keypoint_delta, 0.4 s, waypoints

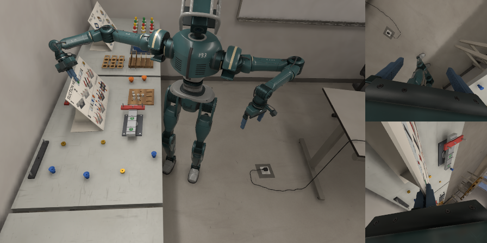R -565 876 1136, 49 74 -46, 86 -50 11, 3. L 428 880 862, 0 100 0, -86 0 -52, 110. Base. Camera 1970, 5 72 69, 100 -7 0

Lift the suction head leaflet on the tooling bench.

R500490500504498500496503500 L500500500 B500500500
